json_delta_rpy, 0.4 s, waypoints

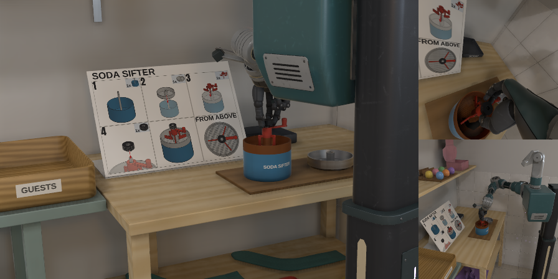R 424 -204 149, 1 1 -100, 32 -95 -1, 31, tips 15 24 124, 24 69 125, 6 69 125, -10 40 66, -21 39 59. Base. Camera -696 827 466, 77 -59 -23, -61 -79 -3

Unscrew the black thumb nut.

{"arm": {"position": {"x": -1.6, "y": -1.0, "z": 0.5}, "rotation": {"roll": -0.2, "pitch": 0.7, "yaw": -9.5}, "grip": 0.26, "thumb": {"thumb_x": -0.1, "thumb_y": 0.2, "thumb_z": 0.0}, "index": {"index_x": -0.2, "index_y": -4.5, "index_z": 0.0}, "middle": {"middle_x": 0.0, "middle_y": -7.7, "middle_z": 0.0}, "ring": {"ring_x": -0.1, "ring_y": -0.4, "ring_z": -0.6}, "little": {"little_x": 0.3, "little_y": 0.0, "little_z": 0.1}}}
